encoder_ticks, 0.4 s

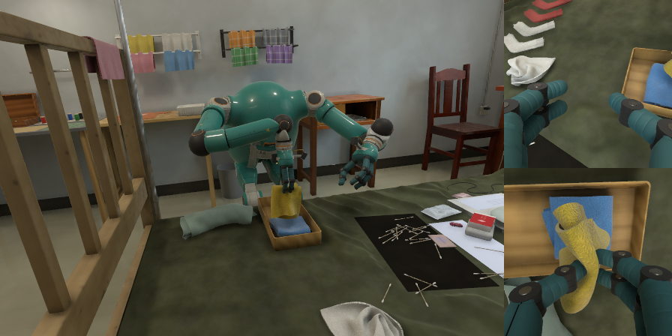R joints 108 47 -59 107 74 -100 84, 523 -52 181, 8 0 -100, 99 -6 8, 5, tips 0 -9 145, 12 14 147, -12 13 147. L joints 78 48 -12 92 79 -73 41, 674 112 236, 34 -71 -62, -94 -24 -25, 42, tips 0 30 145, 12 -29 147, -12 -29 147. Torso joints 171. Base. Camera 1448 -365 597, -93 19 -32, 22 97 -6
3271,2582,1380,3268,2894,905,3000,5,0,-9,145,12,14,147,-12,13,147,2935,2594,1914,3095,2943,1220,2520,42,0,30,145,12,-29,147,-12,-29,147,171,0,0,2048

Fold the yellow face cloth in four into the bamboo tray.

3282,2582,1368,3269,2902,914,2999,0,0,2,140,12,5,144,-12,4,144,2935,2595,1914,3096,2943,1220,2521,42,0,30,145,12,-29,147,-12,-30,146,170,0,0,2048
